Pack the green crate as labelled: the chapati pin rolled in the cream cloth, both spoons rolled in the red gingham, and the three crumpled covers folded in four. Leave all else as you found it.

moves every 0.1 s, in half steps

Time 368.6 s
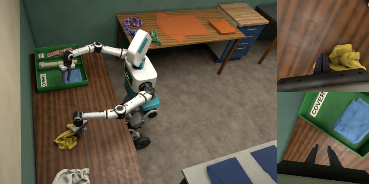C548 R382866588483597480571526566040e444816655 L431898474498600499437498423002e505830489

L502454506499504504500
L501454504499504504500
R502498499499502498503 L500450506499504504500
R512494505496508493500 L500438513494506508500
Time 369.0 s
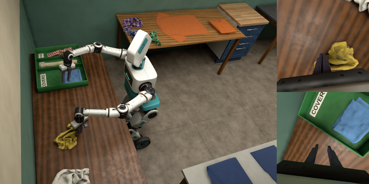C548 R383865588484597480572525564040e444816654 L431887476494600498434494425002e509823486

R519488509492514486505 L498426521491510513500
R523486514490518482500 L499420525490514516500
R524486511490520482500 L499420525492514515500
R524488511490520482500 L499418525493512517500e531462486
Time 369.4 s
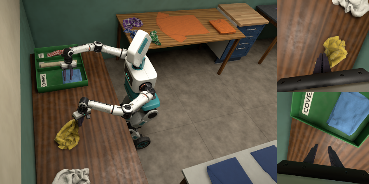C548 R388862591493596474583520552045e444816658 L431869481481598492429481432002e516816482

R524486511490518482505 L499418525493514517500e533460490
R526484511490518480500 L499420525490514516500e525468494
R524484509490518480500 L497420526490512516500e520472498
R522486510490518482500 L497418526490512516500
